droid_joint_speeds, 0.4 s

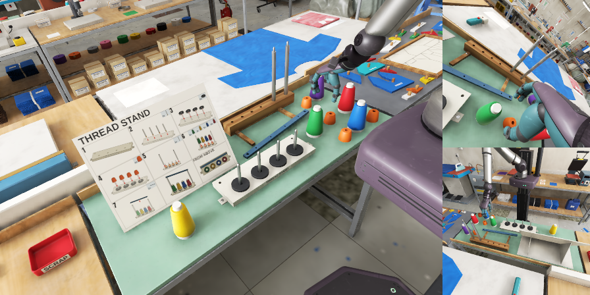R joints 47 53 26 110 -12 -10 -27, 524 -143 155, 0 0 -100, 100 6 0, 64, tips 15 7 124, 23 86 125, 6 86 125, -10 40 66, -21 40 59. Torso joints 846. Base. Camera -110 528 690, 71 -29 -64, -46 -88 -11

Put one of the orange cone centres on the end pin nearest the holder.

[0.04, 0.45, -0.11, -0.41, -0.05, -0.05, 0.00, 0.33, 0.000, 0.000, 0.000, 0.000, 0.000, 0.000, 0.000, 0.000, 0.000, 0.000, 0.000, 0.000, 0.000, 0.000, 0.000, 0.000, 0.000, 0.000, 0.000]
